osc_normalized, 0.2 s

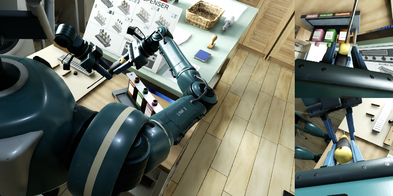R 496 -6 983, -36 62 -70, 87 50 -1, 33. L 480 22 959, 36 -62 -70, 86 50 0, 40. Base. Camera -165 -300 1536, 71 16 -69, 37 -92 16

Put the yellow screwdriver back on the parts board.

[0.000, 0.000, 0.000, 0.000, 0.000, 0.000, 0.99, -0.003, 0.003, 0.000, 0.000, 0.000, 0.000, 0.99, 0.000, 0.000, 0.000]
